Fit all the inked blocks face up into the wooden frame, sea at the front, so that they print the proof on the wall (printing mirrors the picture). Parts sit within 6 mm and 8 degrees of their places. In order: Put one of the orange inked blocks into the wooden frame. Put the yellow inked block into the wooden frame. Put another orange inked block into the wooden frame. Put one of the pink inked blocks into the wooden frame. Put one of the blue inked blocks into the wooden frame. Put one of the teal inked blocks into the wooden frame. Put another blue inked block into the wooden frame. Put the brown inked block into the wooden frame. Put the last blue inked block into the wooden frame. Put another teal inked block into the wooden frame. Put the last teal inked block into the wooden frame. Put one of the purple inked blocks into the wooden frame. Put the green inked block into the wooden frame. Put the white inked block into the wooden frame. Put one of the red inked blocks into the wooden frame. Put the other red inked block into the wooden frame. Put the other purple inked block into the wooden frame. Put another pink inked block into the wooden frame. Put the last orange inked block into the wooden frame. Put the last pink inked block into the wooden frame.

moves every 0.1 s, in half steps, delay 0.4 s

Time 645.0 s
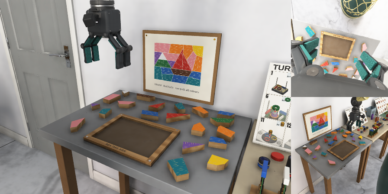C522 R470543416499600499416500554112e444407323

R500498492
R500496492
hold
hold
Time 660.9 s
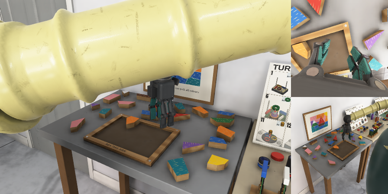C522 R516598418500600500533500406064e551503306

R581504421499544498500
R568508432498534500500
R555512446498524500500
R535516467499514498500
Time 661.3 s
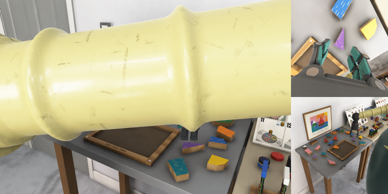C522 R535598398499600500490500401064e549514280

R516514485499506498500
R505508495
R500504498
hold
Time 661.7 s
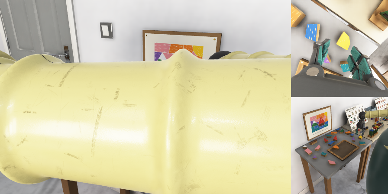C522 R549600385499600500467499406064e546522266

hold
hold
hold
R496504501
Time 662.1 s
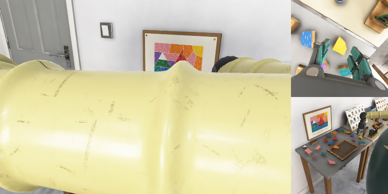C522 R551602383500600499466499406064e546522266

R496512499
R496522499
R496530501
R496528501
R498522500
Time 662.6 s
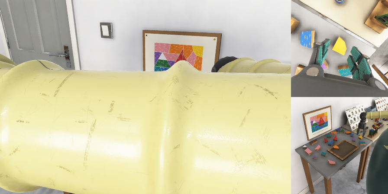C522 R550603383500600499466499406063e546522266

R498516500
R498512500
hold
R500500500500500500479
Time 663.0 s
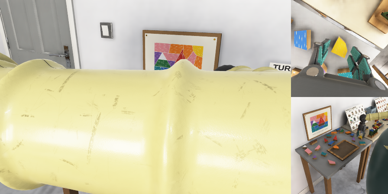C522 R550609383500600499466499406064e547522267

hold
hold
R498500501
hold
